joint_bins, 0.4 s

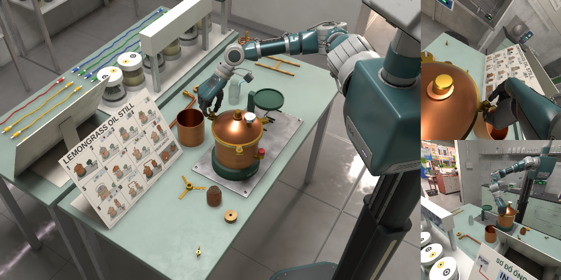R joints -41 58 32 97 91 -50 -47, 360 -482 215, 3 0 -100, 91 42 2, 12, tips 15 27 124, 15 66 125, 6 43 73, -10 41 65, -21 39 59. Torso joints 895. Base. Camera 575 615 1250, -13 -67 -73, -98 20 -1

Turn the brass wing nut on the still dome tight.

123 133 133 132 127 126 135 83 128 117 128 128 139 129 128 128 128 128 127 129 128 128 128 129 128 128 128
